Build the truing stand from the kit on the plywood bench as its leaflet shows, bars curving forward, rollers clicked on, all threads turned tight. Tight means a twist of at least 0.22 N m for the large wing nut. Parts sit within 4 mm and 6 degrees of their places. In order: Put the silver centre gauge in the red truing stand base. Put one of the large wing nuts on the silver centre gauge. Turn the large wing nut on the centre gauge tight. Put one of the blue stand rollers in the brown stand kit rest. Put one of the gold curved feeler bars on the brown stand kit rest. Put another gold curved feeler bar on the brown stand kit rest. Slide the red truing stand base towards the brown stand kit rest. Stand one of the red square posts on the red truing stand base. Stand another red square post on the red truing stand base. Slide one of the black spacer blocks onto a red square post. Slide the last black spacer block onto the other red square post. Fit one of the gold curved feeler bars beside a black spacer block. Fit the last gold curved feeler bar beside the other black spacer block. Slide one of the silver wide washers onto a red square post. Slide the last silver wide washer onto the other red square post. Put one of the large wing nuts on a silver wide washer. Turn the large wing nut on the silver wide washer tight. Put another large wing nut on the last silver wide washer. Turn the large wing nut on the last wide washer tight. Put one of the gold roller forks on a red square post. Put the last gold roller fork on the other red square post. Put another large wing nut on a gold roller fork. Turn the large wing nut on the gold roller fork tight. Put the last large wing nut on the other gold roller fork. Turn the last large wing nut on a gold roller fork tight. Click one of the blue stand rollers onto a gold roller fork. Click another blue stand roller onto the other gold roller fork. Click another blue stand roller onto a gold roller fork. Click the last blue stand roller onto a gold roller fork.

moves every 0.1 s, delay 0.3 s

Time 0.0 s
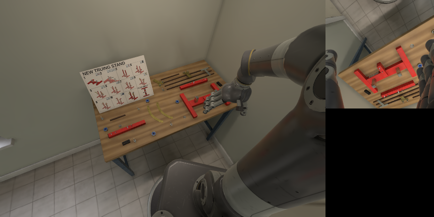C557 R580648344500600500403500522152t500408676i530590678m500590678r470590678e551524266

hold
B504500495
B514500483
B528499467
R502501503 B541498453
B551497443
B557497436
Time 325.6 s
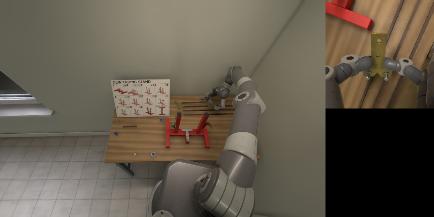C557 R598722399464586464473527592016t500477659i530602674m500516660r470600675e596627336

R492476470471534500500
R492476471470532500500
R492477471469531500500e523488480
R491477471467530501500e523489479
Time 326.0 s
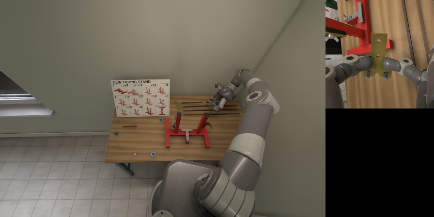C557 R594711387444572459522561577016t500477659i530602674m500516660r470600675e603621331

R491477470466529502500e521487480
R491478471465527503500
R491478471464525504500
R491479472463524504500
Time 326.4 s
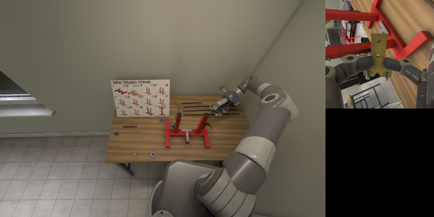C557 R590701375424552461547585523016t500477659i530602674m500516660r470600675e613615323

R492481472462522505500
R491482472461520506500
R490483474461518507500
R489485476460516509500
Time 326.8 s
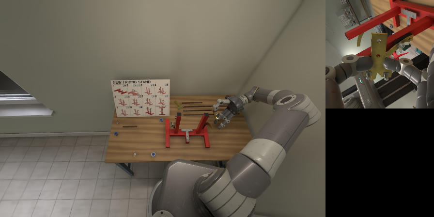C557 R585691363409529471539582459016t500477659i530602674m500516660r470600675e620607315

R489488478460514510500
R489491483464511510500e501497498
R489494488470508509500
R492497493478505507500
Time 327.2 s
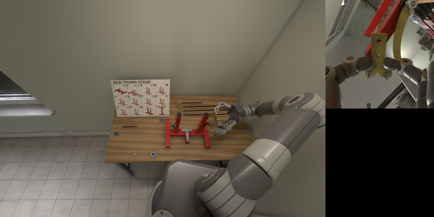C557 R581684352401504487513544411016t500477659i530602674m500516660r470600675e622601311

R494499497485503505500
R496500499492501503500
R498500499497500501500
hold
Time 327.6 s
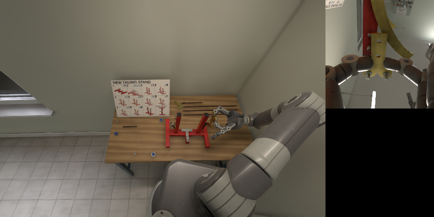C557 R577681348401490500499505400016t500477659i530602674m500516660r470600675e622600311

hold
hold
R499501505500501502500
R499501510500502503500
R499500510500502503500
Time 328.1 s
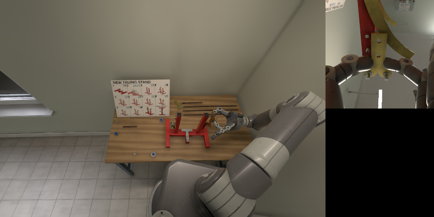C557 R576681348401488502498500400016t500477659i530602674m500516660r470600675e621601312

R499500509500502503500
R498500505
R498500502500501501500
R497500501
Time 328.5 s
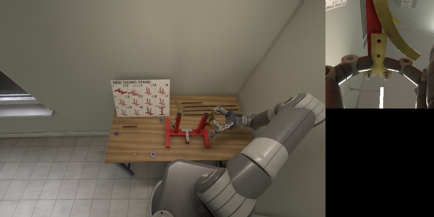C557 R576682351401484503497500400016t500477659i530602674m500516660r470600675e621603312

R496500500
R494500500
R493500500
R493500500
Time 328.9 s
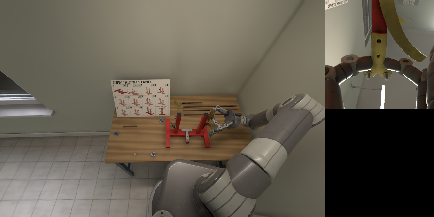C557 R575682353402482505495500400016t500477659i530602674m500516660r470600675e621605313

R493500500
hold
hold
R500500500
